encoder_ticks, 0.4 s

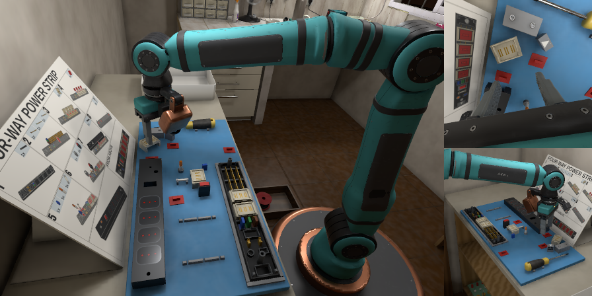R joints 11 4 97 0 79 -139, 683 -124 79, 0 0 -100, -80 -60 0, 61. Camera 601 490 514, -12 -78 -61, -99 9 9
2177,2093,3157,2051,2943,472,61

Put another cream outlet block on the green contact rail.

2201,2140,3111,2047,2937,387,61
